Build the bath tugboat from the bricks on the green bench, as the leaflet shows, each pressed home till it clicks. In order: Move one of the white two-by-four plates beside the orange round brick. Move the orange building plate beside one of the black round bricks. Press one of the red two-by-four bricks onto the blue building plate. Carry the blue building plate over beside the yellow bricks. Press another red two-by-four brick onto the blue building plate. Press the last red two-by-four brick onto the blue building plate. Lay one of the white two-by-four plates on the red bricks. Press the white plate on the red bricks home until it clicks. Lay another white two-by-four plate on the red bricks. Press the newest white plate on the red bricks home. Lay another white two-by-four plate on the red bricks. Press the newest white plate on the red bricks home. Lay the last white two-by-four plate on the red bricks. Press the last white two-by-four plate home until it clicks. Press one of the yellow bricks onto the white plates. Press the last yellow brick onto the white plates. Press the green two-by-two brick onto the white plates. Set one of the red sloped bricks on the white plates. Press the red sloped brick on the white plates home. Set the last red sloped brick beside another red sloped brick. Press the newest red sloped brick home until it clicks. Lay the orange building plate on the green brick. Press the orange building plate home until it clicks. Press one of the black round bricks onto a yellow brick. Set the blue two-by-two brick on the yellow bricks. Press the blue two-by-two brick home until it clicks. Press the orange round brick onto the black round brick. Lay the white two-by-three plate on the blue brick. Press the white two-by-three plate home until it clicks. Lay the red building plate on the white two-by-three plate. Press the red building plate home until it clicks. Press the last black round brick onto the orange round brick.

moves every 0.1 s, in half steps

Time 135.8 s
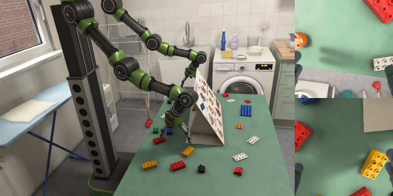C526 R512669471500600500596500473126t500425646i512574647m488574647e460585512 L561669619500600500404500527126t500575645i512426647m488426647e500583636

R498498501 L498498501
L513488499497492497500
L536474496494480490500
L566452491487464485500
R497496503 L592434485482448479500
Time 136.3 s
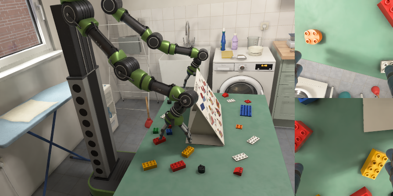C526 R512669471500600500596500473126t500425646i512574647m488574647e460585512 L568665617505600496401506514126t500575645i512426647m488426647e502581637

L609416474476436478500
L613404465472428479500
L606396453469426484500
L597390439468424488500
L582388423466424496500
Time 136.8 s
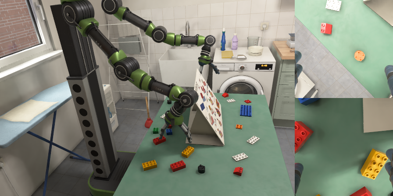C526 R512669472500600500596500473126t500425646i512574647m488574647e460585512 L592644608523596485410515460126t500575645i512426647m488426647e511571639

L567390407464426504500
L548394392460430511500
L534398381459434517500
L520402373458436523500
L511404369456440529500
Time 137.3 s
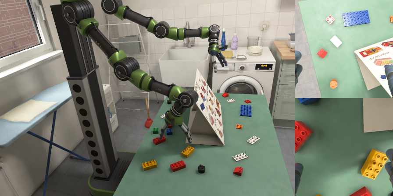C526 R512669472500600500596500473126t500425646i512574647m488574647e460585512 L602623584524593471441490420126t500575645i512426647m488426647e515563635

L504406371455442535500
L501404375454446538500
L501410393456452537500
L499424416462460532500
L500446449473472520500
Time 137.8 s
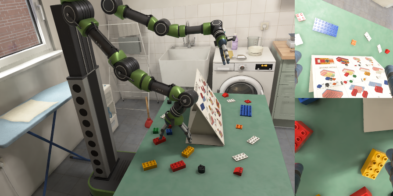C526 R512669471500600500596500473126t500425646i512574647m488574647e460585512 L604604559515586451479454414126t500575645i512426647m488426647e516558629

L498470475485484511500
hold
hold
hold
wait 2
L493496504
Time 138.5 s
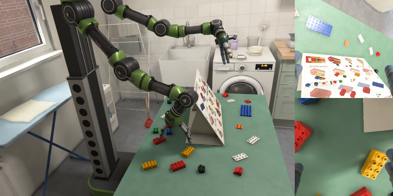C526 R512669472500600500596500473126t500425646i512574647m488574647e460585512 L604602557514584448485450415126t500575645i512426647m488426647e515559628

L490494506
hold
hold
hold
hold
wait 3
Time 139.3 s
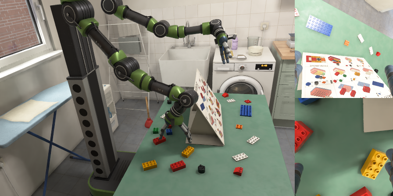C526 R512669472500600500596500473126t500425646i512574647m488574647e460585512 L603602558514584448485450415126t500575645i512426647m488426647e515561628

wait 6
R502494492497506497500t500506500i500494500m500494500 L501508531506502491500
R507490481496512493500t500512500i500488500m500488500 L504518563515504481500
R512482468493520488500t500511500i500489500m500489500 L501538601526508469500
R514478460491526486500t500511499i500490499m500490499 L493550624534510459500
R518472451490532483500t500511499i500489499m500489499 L474564638540510454500
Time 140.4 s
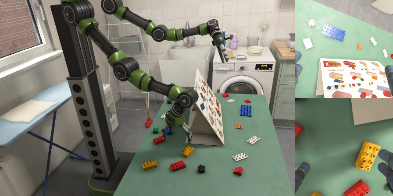C526 R514667467505600497593494464105t500438646i512561647m488561647e459584510 L604607571526587458475464410126t500575645i512426647m488426647e510570634

R522468443490536481500t500511500i500489500m500489500 L455570639544510455500
R524462440488540481500t500512500i500488500m500488500 L429572633545508457500
R527458439488542481500t500513496i500487496m500487496 L413570625547508460500
R528454441488544481500t500512493i500488493m500488493 L393566614546508464500
R527452445491544479500t500513486i500487486m500487486 L380560607545508467500
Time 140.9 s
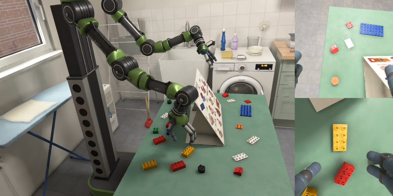C526 R520659454516598485577479440067t500457642i512541643m488541643e459581505 L591622599551584483463504407126t500575645i512426647m488426647e486595643

R528448449491544479500t500512487i500488487m500488487 L370554599544510471500
R532446452491544479500t500503500i500499500m500499500 L363548593543510473500
R533444456492546482500t500509497i500495499m500495499 L358542588542512477500
R535442463494546482500t500502498i500501499m500501499 L353540582541514481500
R538438470496546483500t500507495i500494496m500494496 L350538578543516485500
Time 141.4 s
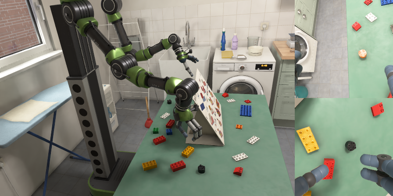C526 R527648443522594473550466421043t500471632i512531634m488531634e459579501 L563632619566575503460538417126t500575645i512426647m488426647e452609650

R539436474498546483500t500511494i500491496m500491496 L349540573542520489500
R542434479500546484500t500499499i500499498m500499498 L350546571543524494500
R543434485500546484500t500496500 L350554567543528500500
R545430490502546482500 L356566560542532506500
R546430497504546482500 L361578556540536512500
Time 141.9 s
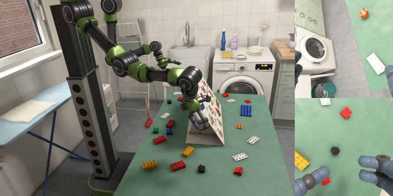C526 R536635438522591465516461409040t500471629i512529631m488529631e461575499 L531642633571569512449563441126t500575645i512426647m488426647e418608658

R548428499506546483500 L369592549537538517500
R547428503508546485500 L375602542534540522500
R544430504510546486500 L381612535531540526500
R544428506510544484500 L386620531526538529500
R540428505512544484500 L389624527521536532500
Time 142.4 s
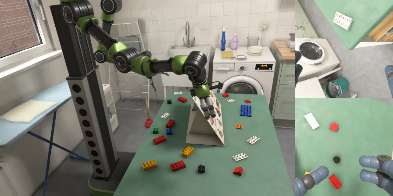C526 R546620438520591463481467408042t500470630i512529631m488529631e465570498 L505664642563577511427564475126t500575645i512426647m488426647e400602664

R540426505514544483500 L389624525517536533500
R536426504514544483500 L387622525514534536500
R534430504516544483500 L386622522512532536500
R531430501516542483500 L386618522508530537500
R527434500516540483500 L382616521505530538500
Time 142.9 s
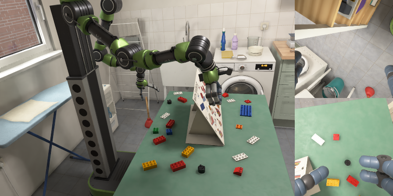C526 R554606438519592467448481416042t500470630i512529631m488529631e468565496 L481691646544589506410544502126t500575645i512426647m488426647e395600665

R523438497516536485500 L379610523503528540500
R517446496513532487500 L376606522503526540500
R514454495513526489500 L372600521501524541500
R509464498511520490500 L372594519499522541500
R504476499506512493500 L383578517498520536500
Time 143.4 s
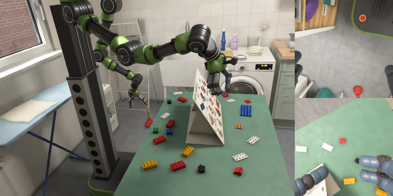C526 R559595437521594472430495429042t500470630i512529631m488529631e470561494 L454713650517598501404517520126t500575645i512426647m488426647e397601664

R500488500 L400560513497516530500
L434536509497510520500
hold
hold
hold
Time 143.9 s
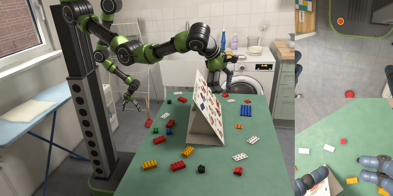C526 R559594437521594473428496431042t500470630i512529631m488529631e470561494 L441721652503600499404504527126t500575645i512426647m488426647e399602664

L500500502
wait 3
R497496505 L502502500
R497494505
L502502500
hold
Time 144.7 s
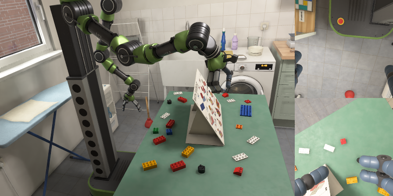C526 R559593437521594473428496431042t500470630i512529631m488529631e470561494 L441722652503600499404504527126t500575645i512426647m488426647e399602664

R497498503
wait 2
B500501500
B501505499
B501513498
B502521496
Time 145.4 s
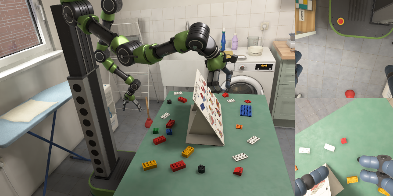C526 R559594439521594473428497431042t500470630i512529631m488529631e470561496 L442722654504600499404504528126t500575645i512426647m488426647e400602666

B503529494
B504536493
B505543492
B506549491
B506555490
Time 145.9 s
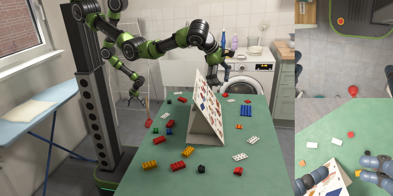C526 R563593455520594472426496433042t500470630i512529631m488529631e475561513 L452722673503600499405504530126t500575645i512426647m488426647e409602683

B506560489
B507564488
B508568487
B509572486
B509574486
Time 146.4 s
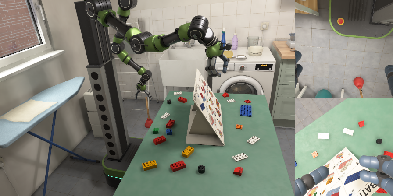C526 R569593480519594471423496437042t500470630i512529631m488529631e483561540 L468722702503600498406504535126t500575645i512426647m488426647e425602714

B509575486
B508576486
B508576485
L498500501 B508575486
B509572486
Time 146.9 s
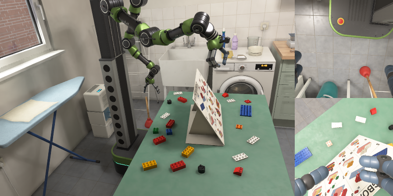C526 R577593508518594470420496441042t500470630i512529631m488529631e495561572 L488722735503600498408504539126t500575645i512426647m488426647e446602749

B508570487
B508566487
B507562488
B507557489
B506552491
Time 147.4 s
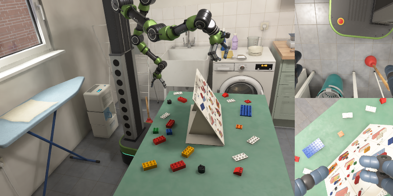C526 R586593530516594469417496444042t500470630i512529631m488529631e506561599 L506722761503600498410504543126t500575645i512426647m488426647e465602778

B505546492
B504539493
B503532494
B503524495
B502516496
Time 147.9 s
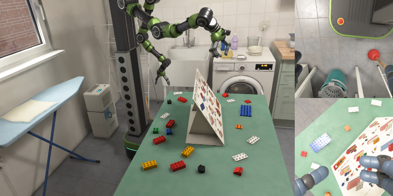C526 R591593543515594469416496446042t500470630i512529631m488529631e513561614 L516722775503600498411504545126t500575645i512426647m488426647e477602794

B501508498
B501503499
B505503498
B510506494
B515509491
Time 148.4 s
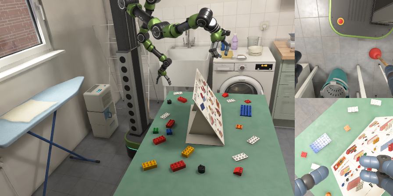C526 R590593541516594469415497447042t500470630i512529631m488529631e515561615 L519722775503600498411504546126t500575645i512426647m488426647e481602795

B520512488
B526516486
B531519483
B536521480
B540522477
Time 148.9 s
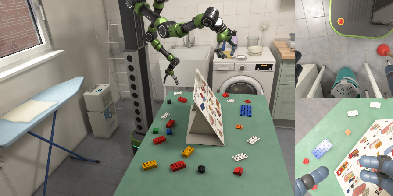C526 R597593536513594468412496452042t500470630i512529631m488529631e525561614 L540722773503600498414504551126t500575645i512426647m488426647e500602796

B544525475
B547527473
B551530471
B555531469
B558533467
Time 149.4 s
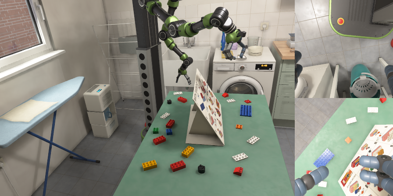C526 R605593524510594467408496461042t500470630i512529631m488529631e541561610 L572722767503600497420504560126t500575645i512426647m488426647e534602793

B560534466
B562535465
B564536464
B565537463
B566537462
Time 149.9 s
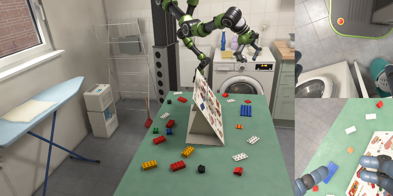C526 R614593509506594466404496473042t500470630i512529631m488529631e561561603 L613722754502600497428504570126t500575645i512426647m488426647e577602785

R499498504 B566537462
B566537463
B565537463
B565536464
B564536464
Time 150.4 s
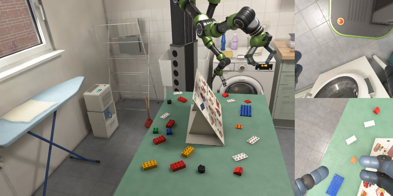C526 R621593493501594465401496486042t500470630i512529631m488529631e580561592 L652722735502600497438504579126t500575645i512426647m488426647e621602771

B562535465
B559534466
B556532468
B553530470
B550528472
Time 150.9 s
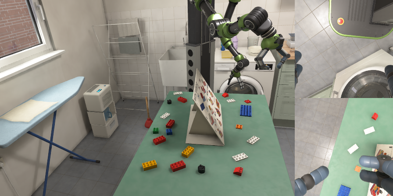C526 R625593478497594465400496498042t500470630i512529631m488529631e597561581 L684722715501600497448504585126t500575645i512426647m488426647e658602754

B547527474
B543525476
B538522478
B533519480
B529517483
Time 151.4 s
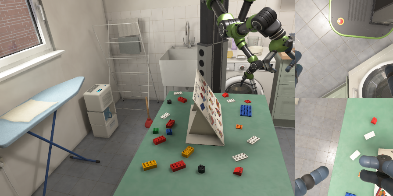C526 R627593467494594466400496506042t500470630i512529631m488529631e607561572 L705722698501600497455503589126t500575645i512426647m488426647e683602738

B524514486
B519511490
B513508492
B508505495
hold
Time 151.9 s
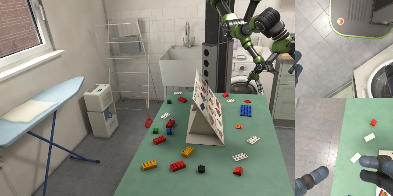C526 R628593462493594466400496509042t500470630i512529631m488529631e612561567 L712722692501600497457504590126t500575645i512426647m488426647e693602731

hold
hold
hold
hold
hold
